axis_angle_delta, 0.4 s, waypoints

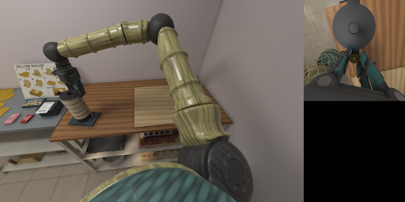R 784 -101 268, 1 1 -100, 37 -93 0, 25. Base. Head -44 43. Camera 110 -58 677, 53 -51 -68, -69 -72 0

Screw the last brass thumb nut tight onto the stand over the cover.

position: 0.0 0.0 0.1; rotation: 0.00 0.00 -1.00 37.5; gripper: 0.0
base: 0.0 0.0 0.0
